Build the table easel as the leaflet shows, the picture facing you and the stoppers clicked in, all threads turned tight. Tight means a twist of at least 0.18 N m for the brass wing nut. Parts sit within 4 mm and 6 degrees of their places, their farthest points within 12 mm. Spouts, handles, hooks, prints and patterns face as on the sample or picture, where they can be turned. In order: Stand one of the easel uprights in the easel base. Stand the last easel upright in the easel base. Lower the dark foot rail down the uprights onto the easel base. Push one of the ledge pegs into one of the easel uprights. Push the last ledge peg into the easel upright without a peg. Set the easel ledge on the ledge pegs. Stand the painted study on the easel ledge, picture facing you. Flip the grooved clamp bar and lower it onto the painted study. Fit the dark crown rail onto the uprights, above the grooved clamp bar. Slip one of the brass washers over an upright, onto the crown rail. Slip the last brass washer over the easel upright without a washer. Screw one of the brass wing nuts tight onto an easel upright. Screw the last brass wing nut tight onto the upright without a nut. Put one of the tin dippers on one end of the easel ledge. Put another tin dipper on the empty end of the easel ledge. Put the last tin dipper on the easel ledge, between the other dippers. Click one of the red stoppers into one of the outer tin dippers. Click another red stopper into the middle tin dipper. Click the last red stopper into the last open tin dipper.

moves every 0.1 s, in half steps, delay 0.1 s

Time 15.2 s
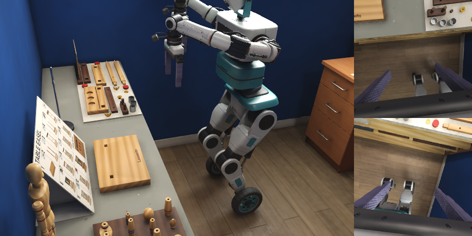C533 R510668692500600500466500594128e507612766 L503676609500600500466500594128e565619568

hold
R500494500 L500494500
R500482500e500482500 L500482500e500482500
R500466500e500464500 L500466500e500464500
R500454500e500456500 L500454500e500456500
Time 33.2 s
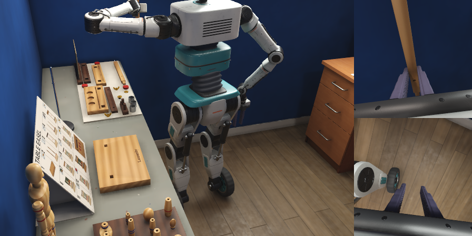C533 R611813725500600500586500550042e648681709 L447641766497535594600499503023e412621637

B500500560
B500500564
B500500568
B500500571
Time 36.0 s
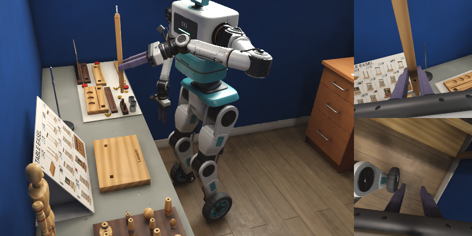C533 R487813729500600500446500584042e501681766 L451641563407535493493499600023e580621532

B500500543
B500500538
R502500501 B500500533
B500500528
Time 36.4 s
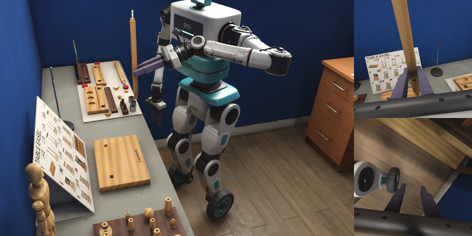C533 R479813720500600500435500576042e488681759 L466641551408535481479499598023e598621538

L497498500 B500500523
R500500500500502500500 B500500518
B500500513
L500500500 B500500508
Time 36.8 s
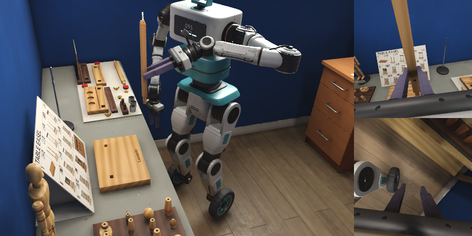C533 R475813715500600500430500572042e481681755 L474641545410535474472499596023e607621542

hold
hold
L495506494
L489514484
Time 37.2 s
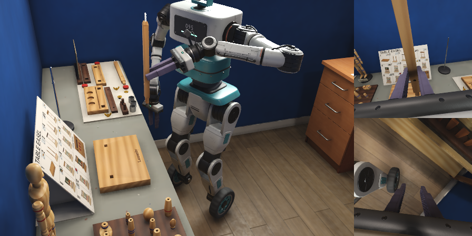C533 R474813714500600500429500571042e480681754 L476641544410535473470499596023e609621543

L483528470
L473538455
L466548445
L461554439499502502500
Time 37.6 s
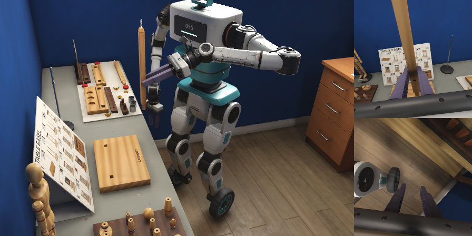C533 R474813714500600500429500571042e480681754 L472647538410535473471499596023e606623542

L460558436
L460558436
L460556436
L460556436500500500500
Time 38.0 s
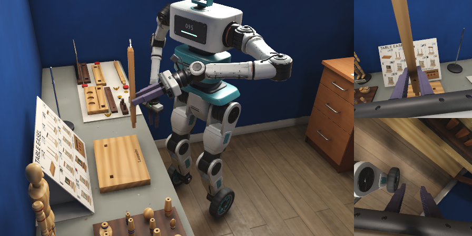C533 R474813714500600500429500571042e480681754 L463659524410534474472500596023e599628540

L460556436
L459556435
L459556435500500500500e442524497
L460556436e440522500
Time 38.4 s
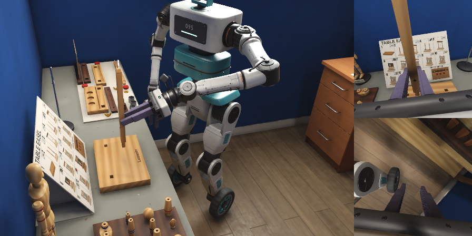C533 R474813714500600500429500571042e480681754 L454672510410535474472500596023e588632538

L466550442499500502500
L470540450
L476528465
L485514479
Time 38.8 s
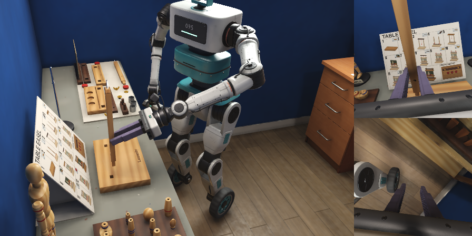C533 R474813714500600500429500571042e480681754 L446684497409534475473500596023e574635538

L496506489
hold
L500498500
hold
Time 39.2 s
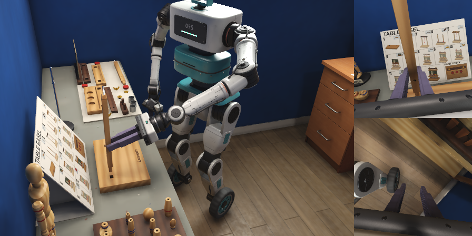C533 R474813714500600500429500571042e480681754 L445686494409534474473500596023e570635539

hold
hold
L501498498
hold
hold
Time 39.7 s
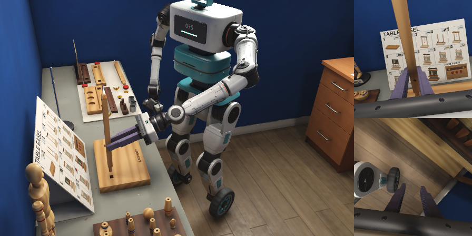C533 R474813714500600500429500571042e480681754 L445686494410534474473500596023e570635539

hold
L500506500
L500512500
L499522502500502500500
L500530503
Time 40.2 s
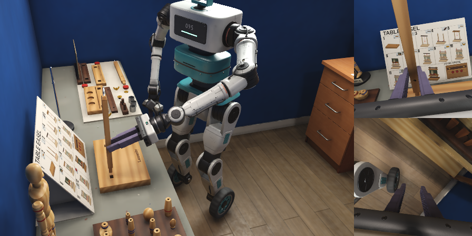C533 R474813714500600500429500571042e480681754 L445687494409534475473500596023e570636539

L500532503
L500530500
L500528500
L503528500498500499500
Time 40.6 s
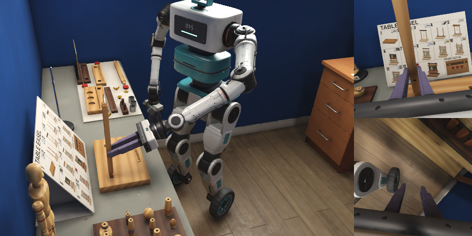C533 R474813714500600500429500571042e480681754 L444694494409534475474500596023e568640540

L503538500501500496500
L504550498
L504562498502498491500
L506558499
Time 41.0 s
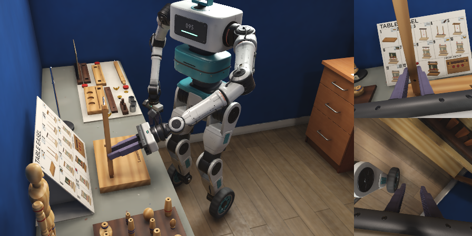C533 R474813714500600500429500571042e480681753 L445697494409533475474500596023e567643540

L508558499
L508556499503500490500
L507550498
L508550499
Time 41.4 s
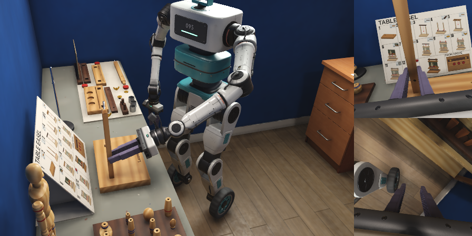C533 R474813714500600500429500571042e480681753 L444700494409533475474500596023e566646541

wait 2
L507546498503498490500
L507538498502498491500
L506528499500500493500
L504516498501500496500
